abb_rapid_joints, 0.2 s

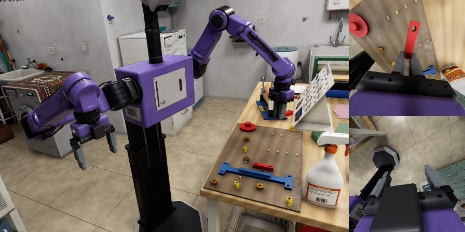R joints 114 118 96 132 -5 -164 91, 259 -460 270, 0 0 -100, 0 -100 0, 94. L joints 149 -4 -9 103 25 -55 -108, 507 284 176, 1 0 -100, 94 -33 1, 17. Torso joints 803. Base. Camera 864 -729 661, -64 64 -42, 73 68 -9
T_ROB_R: MoveAbsJ [114.2,117.6,96.2,132.2,-5.1,-163.5,90.6], vmax, fine, tool0;
T_ROB_R: g_MoveTo 94.0;
T_ROB_L: MoveAbsJ [148.7,-3.7,-8.7,102.6,25.3,-54.9,-107.9], vmax, fine, tool0;
T_ROB_L: g_MoveTo 16.9;
Set_torso [802.6];
Set_base [0.0,0.0,0.0];

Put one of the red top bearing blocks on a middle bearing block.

T_ROB_L: MoveAbsJ [153.1,-2.5,-14.9,105.2,27.4,-57.8,-101.2], vmax, fine, tool0;
T_ROB_L: g_MoveTo 8.8;
